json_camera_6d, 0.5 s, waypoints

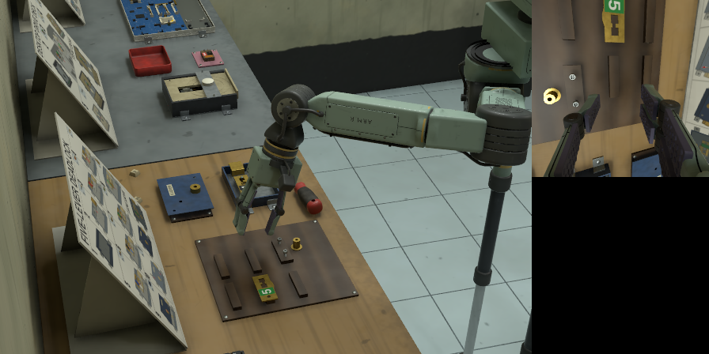R -19 88 1675, -28 88 39, -92 -13 -38, 50. Base. Camera 1063, -1 -84 -55
{"arm": {"position": [-0.019, 0.088, 1.675], "rotation": [0.280, 0.460, -0.843, -0.917, -0.131, -0.376], "gripper": 0.050}, "base": [0.000, 0.000, 0.000]}

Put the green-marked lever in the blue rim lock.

{"arm": {"position": [-0.004, 0.156, 1.601], "rotation": [0.270, 0.457, -0.847, -0.952, -0.007, -0.307], "gripper": 0.050}, "base": [0.000, 0.000, 0.000]}
